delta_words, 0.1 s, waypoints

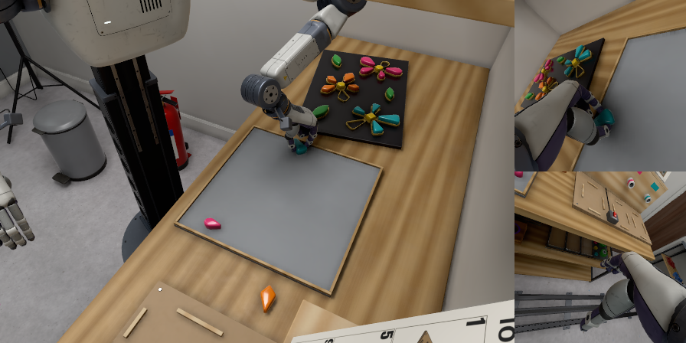R -509 639 476, 0 100 0, 60 0 -80, 96, tips 15 -12 123, 21 106 124, 4 106 125, -13 107 122, -28 104 102. L 106 698 754, 2 100 1, -93 2 -36, 11, tips 15 -27 124, 15 -62 125, 7 -43 72, -9 -40 64, -21 -39 58. Base. Camera 724, -1 73 69, 100 2 0

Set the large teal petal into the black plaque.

R right 0 L right 5 up 20 tipaway 0 close 11t501490498i501509498m500500496r500500497l501500497 B500500500
